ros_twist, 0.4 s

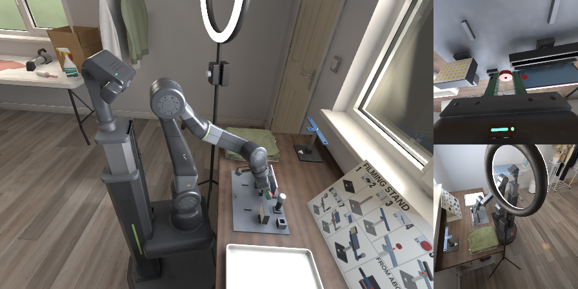R 406 -73 65, 41 -13 -90, 32 95 0, 29. Base. Camera 32 -608 743, 19 79 -59, 98 -19 6

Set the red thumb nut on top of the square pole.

twist: {linear: {x: 0.000, y: 0.000, z: 0.030}, angular: {x: 0.00, y: 0.00, z: 0.00}}
gripper: {position: 0.000}
cmd_vel: {linear: {x: 0.000, y: 0.000}, angular: {z: 0.000}}
